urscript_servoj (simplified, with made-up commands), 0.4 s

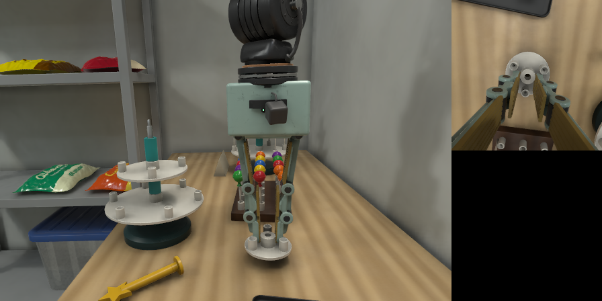R joints 48 57 97 0 25 -41, 576 -606 57, 1 -1 -100, 12 99 -1, 24. Torso joints 221. Base. Camera 125 -542 296, 97 1 -23, 0 -100 -3
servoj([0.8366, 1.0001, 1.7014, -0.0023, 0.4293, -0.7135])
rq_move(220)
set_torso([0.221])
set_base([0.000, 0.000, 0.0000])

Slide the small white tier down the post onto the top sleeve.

servoj([0.8228, 0.8842, 1.7161, 0.0023, 0.5426, -0.4922])
rq_move(235)
set_base([0.000, 0.000, -0.0002])
